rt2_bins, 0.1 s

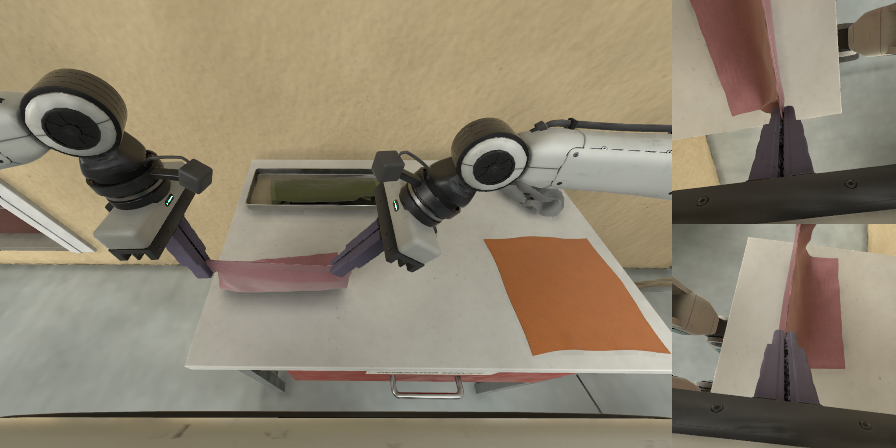R 352 -6 954, -7 58 -81, 100 2 -7, 2. L 349 218 950, -7 -5 -100, -100 1 7, 2. Base. Head 0 52. Camera 145 0 1330, 62 0 -79, 0 -100 0

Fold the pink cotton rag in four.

0 120 128 123 129 135 129 255 120 128 123 127 134 129 253 128 128 128 128 128
